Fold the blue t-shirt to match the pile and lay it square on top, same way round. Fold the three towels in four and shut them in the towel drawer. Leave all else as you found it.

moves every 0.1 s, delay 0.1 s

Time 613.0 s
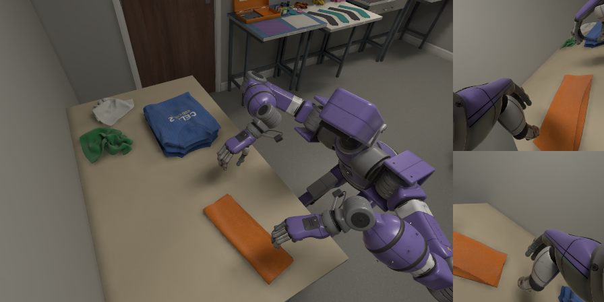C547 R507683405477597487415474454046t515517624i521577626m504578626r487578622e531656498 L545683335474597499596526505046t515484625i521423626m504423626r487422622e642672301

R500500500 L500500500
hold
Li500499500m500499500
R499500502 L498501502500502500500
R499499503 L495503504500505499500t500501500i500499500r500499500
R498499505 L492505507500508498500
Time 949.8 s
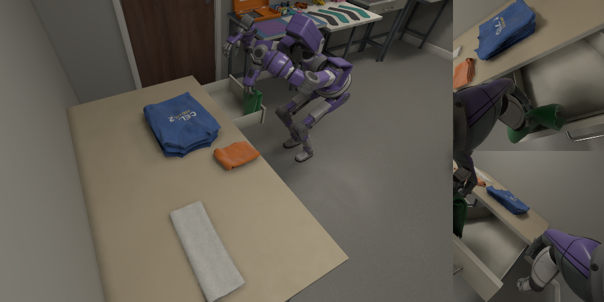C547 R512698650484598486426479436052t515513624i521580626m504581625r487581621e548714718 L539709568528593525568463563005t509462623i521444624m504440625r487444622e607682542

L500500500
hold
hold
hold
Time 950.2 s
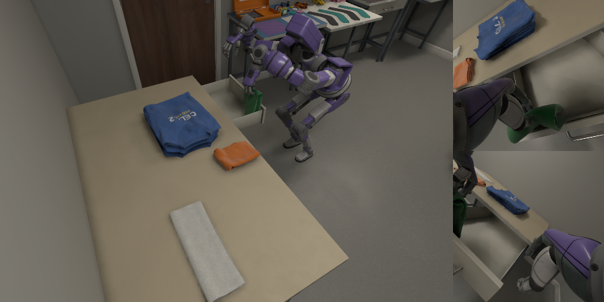C547 R512698650484598486426479436052t515513624i521580626m504581625r487581621e548714718 L539709568528593525568462563005t509462623i521444624m504440625r487444622e607682543

hold
hold
hold
hold
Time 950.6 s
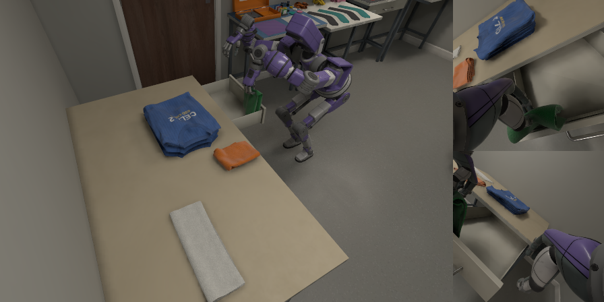C547 R512698650484598486426479436052t515513624i521580626m504581625r487581621e548714718 L539709568528593525568462563005t509462623i521444624m504440625r487444622e607682543

hold
hold
L497504498500501500500
L493509495500502501500
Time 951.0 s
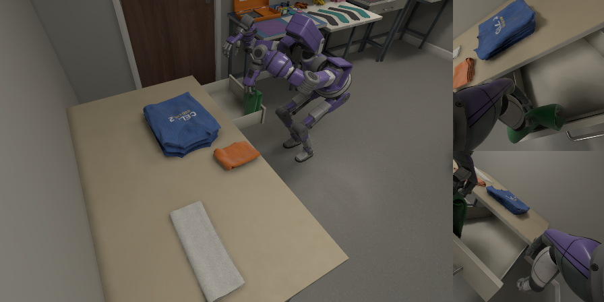C547 R512698650484598486426479436052t515513624i521580626m504581625r487581621e548714718 L539709568528593525568462563005t509462623i521444624m504440625r487444622e607682543

L487514493500503501500
L482516490500503501500
L478515489499504501500
L478513488498505502500
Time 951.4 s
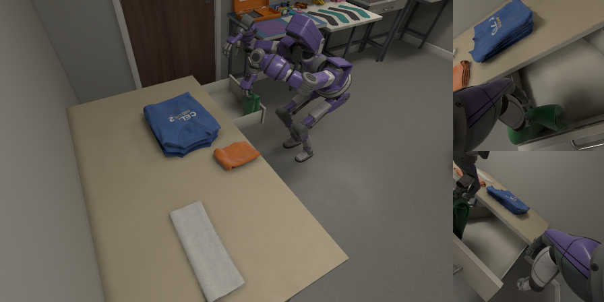C547 R512698650484598486426479436052t515513624i521580626m504581625r487581621e548714718 L534714565528593524571463560005t509462623i521444624m504440625r487444622e605684543

L478512489498505503500
L479512489498504503500
L479514489497504504500
L480517489496504505500
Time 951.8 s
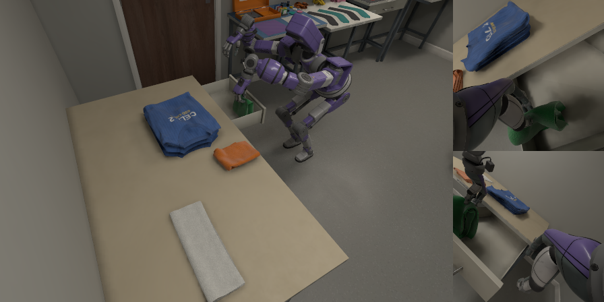C547 R512698650484598487426479436052t515513624i521580626m504581625r487581621e548714718 L525719561527594520576466556005t510462623i521444624m504440625r487444622e601687547

L481519490496504506500
L483519491496503506500t507480493e497508501
L485521492496503506500e499509499
L486522493497503506500m500507497r500502500e500510498
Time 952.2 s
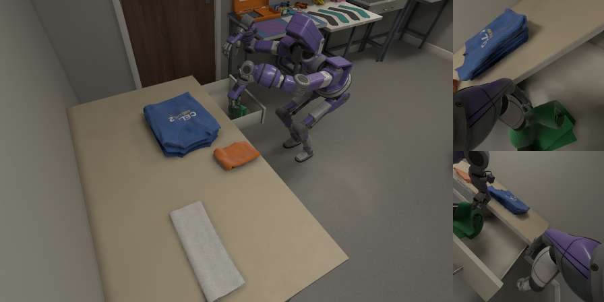C547 R512698650484598486426479436052t515513624i521580626m504581625r487581621e548714718 L517727556521597514581474553005t510461623i521443625m504439626r487444622e599690549

L490519495497502505500i499511496
L493515496498501504500
Lr500502499
L499503499
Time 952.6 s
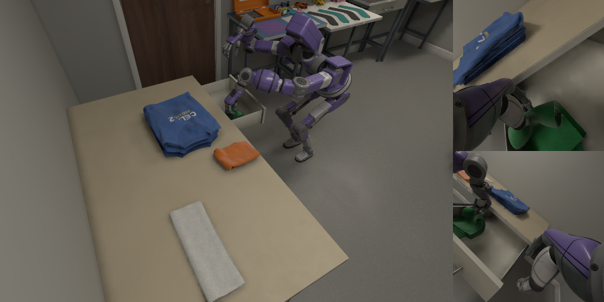C547 R512698650484598486426479436052t515513624i521580626m504581625r487581621e548714718 L512735554515598509584482551004t510460623i521442625m504439626r487444622e599694548

hold
hold
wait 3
L500501500
L500503500500501499500
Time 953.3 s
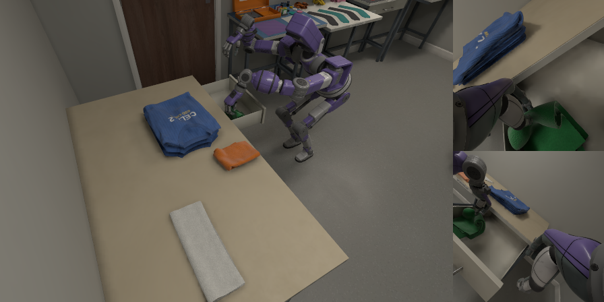C547 R512698650484598486426479436052t515513624i521580626m504581625r487581621e548714718 L512735553515598509584483551004t510460623i521442625m504439626r487445622e599695548

L500505500501501497500
L500506500502500497500
L500506500502500497500
L500506500
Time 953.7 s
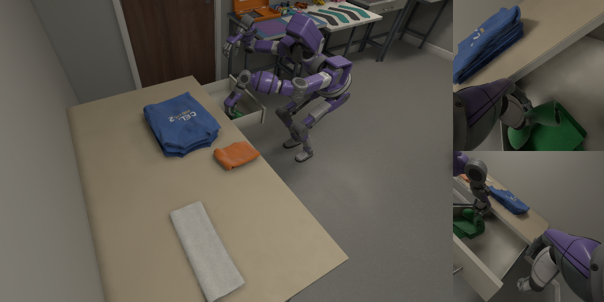C547 R512698650484598486426479436052t515513624i521580626m504581625r487581621e548714718 L512737553518598511584479550005t510460623i521442625m504439626r487445622e598695549

L500506500501501497500
L500507500501500497500
L500506500502500497500
L500506500501501498500
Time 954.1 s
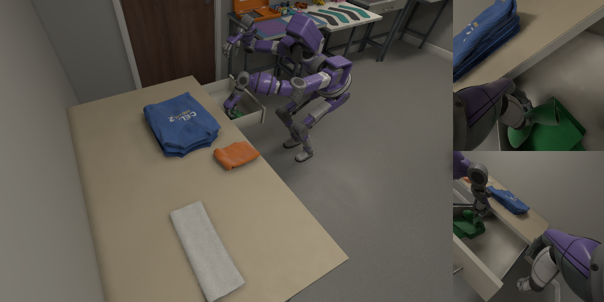C547 R512698650484598486426479436052t515513624i521580626m504581625r487581621e548714718 L512740554522597513583475549005t511461624i521442625m504439626r487445622e597696551

L500506499501501498500
L499507500
L499506500501500498500
L500506500
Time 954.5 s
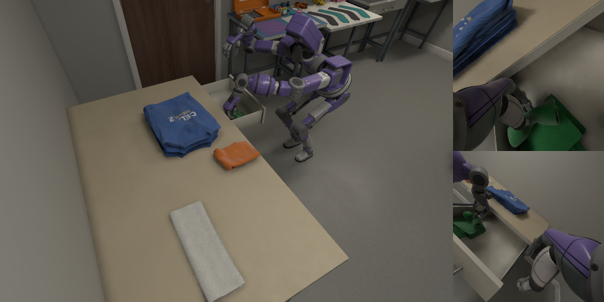C547 R512698650484598486426479436052t515513624i521580626m504581625r487581621e548714718 L512743554525596514583472548005t511461624i521443625m504439626r487445622e596697553

L500506500501501499500
L499506500
L499506500500501500500
L499506500500501500500
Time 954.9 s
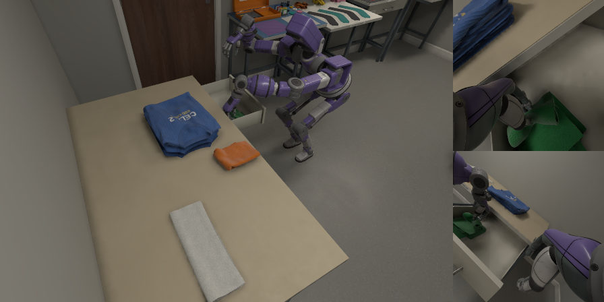C547 R512698650484598486426479436052t515513624i521580626m504581625r487581621e548714718 L512745553526595515583470547005t511461624i521443625m504440625r487445622e595698554

L500507499500501499500
L499507499500501499500
L499506500
L500504500500501500500t506480492
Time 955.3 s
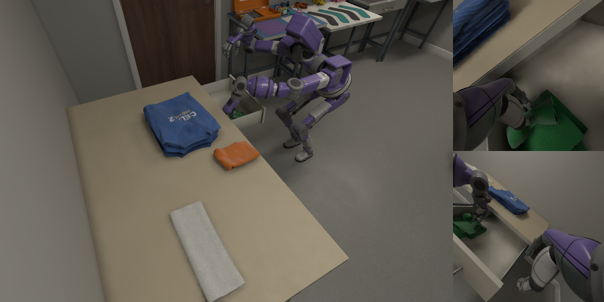C547 R512698650484598486426479436052t515513624i521580626m504581625r487581621e548714718 L512747553527595514584469546005t511461624i521443625m504440625r487445622e594699555

hold
hold
hold
L502501500
L503501501
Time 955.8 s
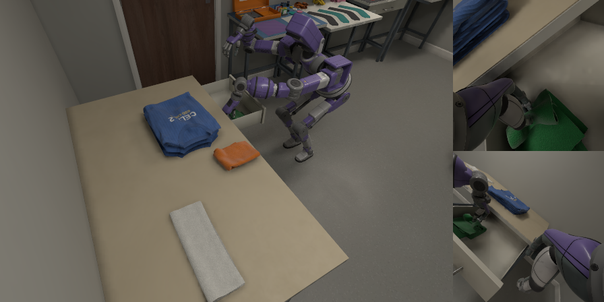C547 R512698650484598486426479436052t515513624i521580626m504581625r487581621e548714718 L512748553527595514584470545005t511461624i521443625m504440625r487445622e594700555

L504501502
L505501502
L505501503
L505501502
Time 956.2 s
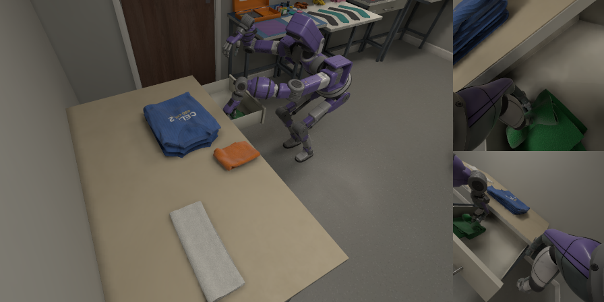C547 R512698650484598486426479436052t515513624i521580626m504581625r487581621e548714718 L513748554527595514584470545005t511461624i521443625m504440625r487445622e596700553

L504501502
L504501502
L505501503
L505501502
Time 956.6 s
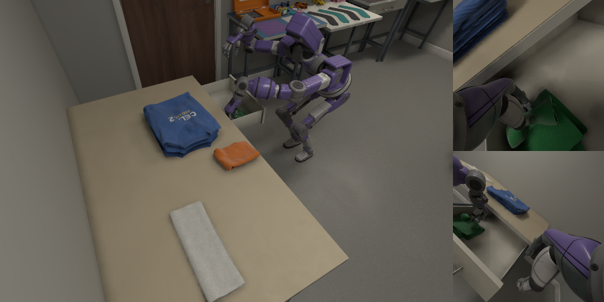C547 R512698650484598486426479436052t515513624i521580626m504581625r487581621e548714718 L515748555527595514584470545005t511461624i521443625m504440625r487445622e597701550

hold
L501502501
hold
hold
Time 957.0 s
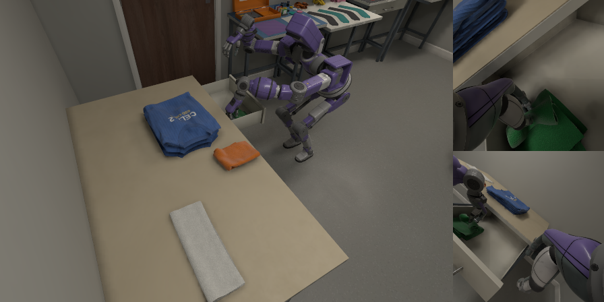C547 R512698650484598486426479436052t515513624i521580626m504581625r487581621e548714718 L516748555527595514584470545005t511461624i521443625m504440625r487445622e598701549

L502501501
L504501502
L506501503
L506501503
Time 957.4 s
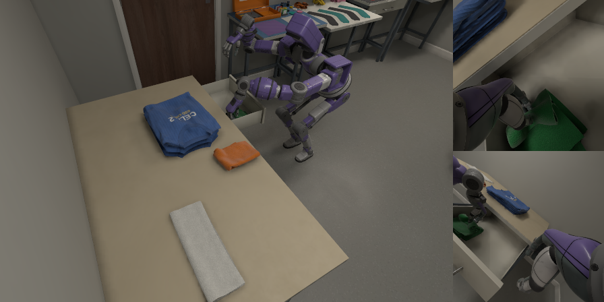C547 R512698650484598486426479436052t515513624i521580626m504581625r487581621e548714718 L517748556527595514584470545005t511461624i521443625m504440625r487445622e599701548

L505501503
L505501503
L505501503
L505501503e504497495
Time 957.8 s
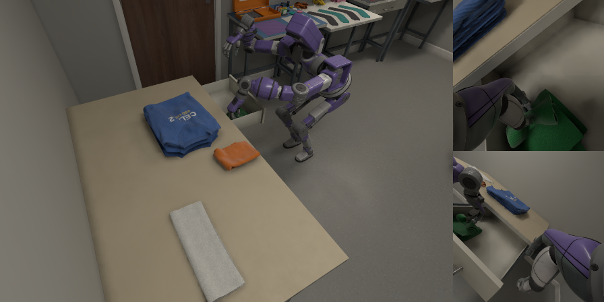C547 R512698650484598486426479436052t515513624i521580626m504581625r487581621e548714718 L519748557527595514584470545005t511461624i521443625m504440625r487445622e600702546

L505501503
L505501503
L505501502
L505501502
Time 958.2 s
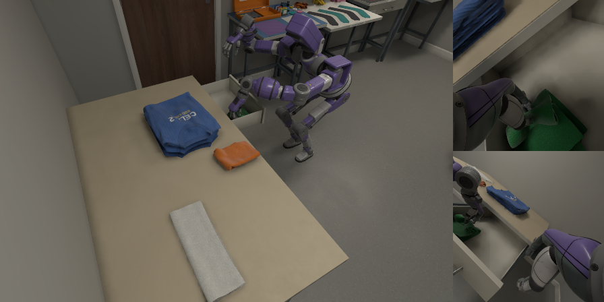C547 R512698650484598486426479436052t515513624i521580626m504581625r487581621e548714718 L521748558527595514584470545005t511461624i521443625m504440625r487445622e602701545

hold
hold
hold
L500500500
L500497500
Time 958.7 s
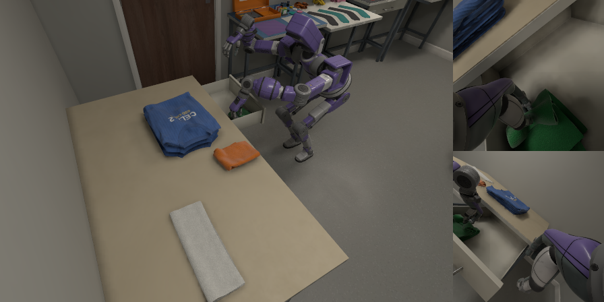C547 R512698650484598486426479436052t515513624i521580626m504581625r487581621e548714718 L522748559527595514584470545005t511461624i521443625m504440625r487445622e603701544

L499495500
L498495499
L497495499
L497494499501500500500
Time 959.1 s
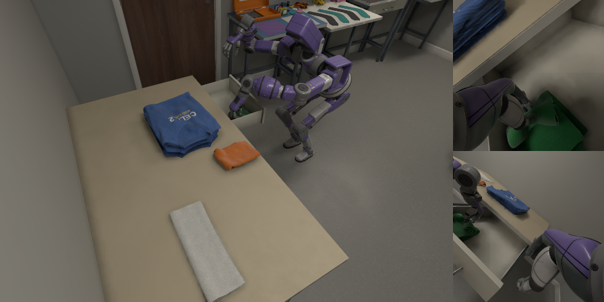C547 R512698650484598486426479436052t515513624i521580626m504581625r487581621e548714718 L522746558527595514584469545005t511461624i521443625m504440625r487445622e602700544

L498494499
L498495498
L497496498
L496497498
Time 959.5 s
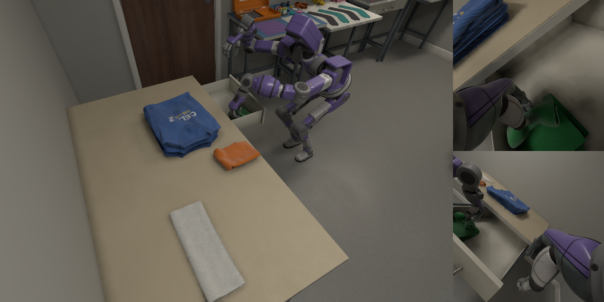C547 R512698650484598486426479436052t515513624i521580626m504581625r487581621e548714718 L521744558527595515584469545005t511461624i521443625m504440625r487445622e602699545

L495498497
L495499497499500501500
L495499497
L495499497
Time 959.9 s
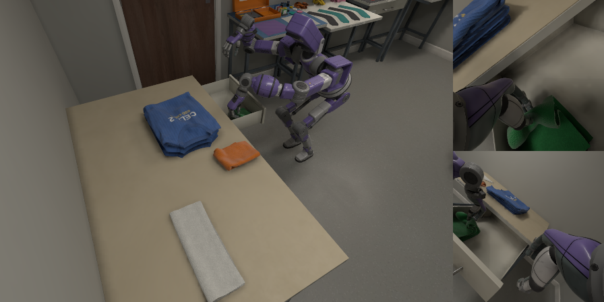C547 R512698650484598486426479436052t515513624i521580626m504581625r487581621e548714718 L519743557527595514584470545004t511461624i521443625m504440625r487445622e600699546

L494499497500500501500
L494500498
L495500498499500502500
L495500498
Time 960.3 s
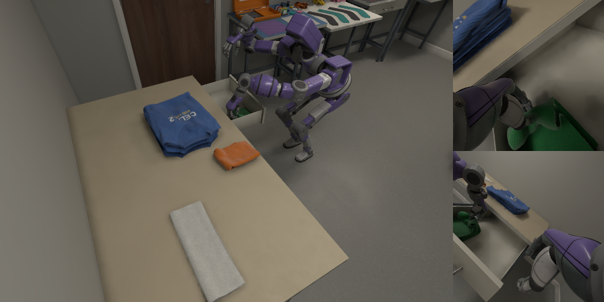C547 R512698650484598486426479436052t515513624i521580626m504581625r487581621e548714718 L516743556526596514584471545004t511461624i521443625m504440625r487445622e599698548

L495500496
L495500497499500501500
L495500497499500502500
L495501497499500502500
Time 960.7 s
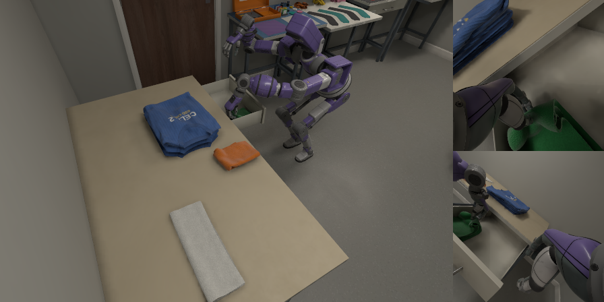C547 R512698650484598486426479436052t515513624i521580626m504581625r487581621e548714718 L515743555524596513585472545004t511461624i521442625m504440625r487445622e598698549

L495501497499500502500
L495501498499500502500
L495501498499499503500
L496503498499499503500
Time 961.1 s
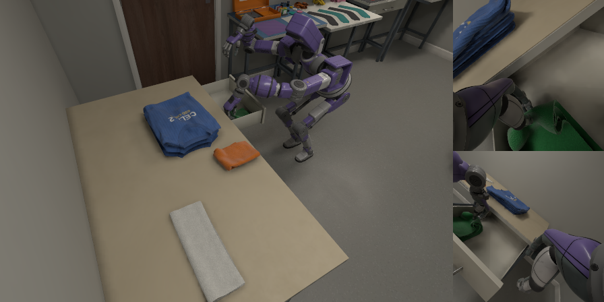C547 R512698650484598486426479436052t515513624i521580626m504581625r487581621e548714718 L512743553521597512586476546004t511461623i521442625m504439625r487445622e598699550

L497504498498500503500
L497505498
L497505499499500502500
L497505499499500503500
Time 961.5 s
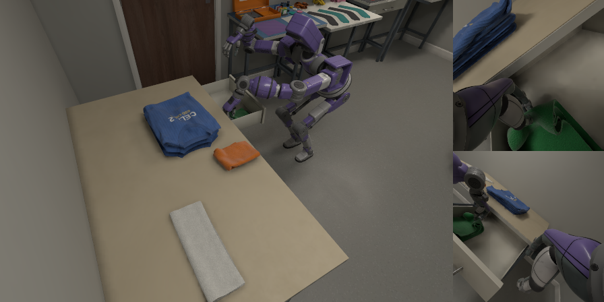C547 R512698650484598486426479436052t515513624i521580626m504581625r487581621e548714718 L511745552518598510586479546004t511460623i521442625m504439626r487445622e598700550

L497505498498500503500
L497505498498500502500
L498504499499500502500
hold
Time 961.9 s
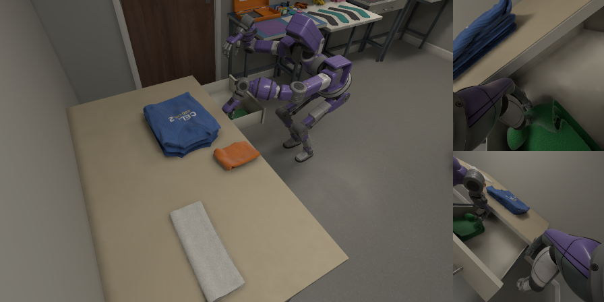C547 R512698650484598486426479436052t515513624i521580626m504581625r487581621e548714718 L509747552515599508587483547004t511460623i521442625m504439626r487445622e598701549

hold
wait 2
L500500500499500501500
L500500500498500503500
L500500500497500506500t506485495i499509497m500507498r501500500
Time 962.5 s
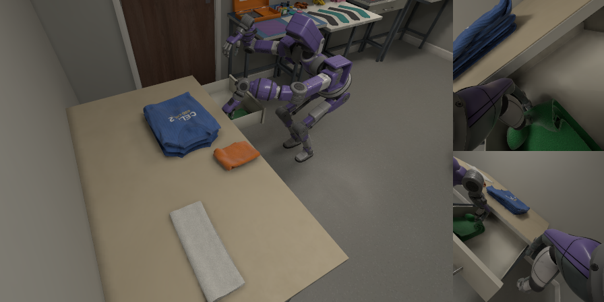C547 R512698650484598486426479436052t515513624i521580626m504581625r487581621e548714718 L509747552513599507587485547004t511460623i521442625m504439626r487445622e599702548

L499500500496500508500t505496499i499503499m500503499r500497500
L499500499496500508500t504506501i500497500m500500499r500493500e510499489
L499500500496500508500i500499500m500501499r500496499
L499499499495500509500t503508500i500496500m501497499r500495500
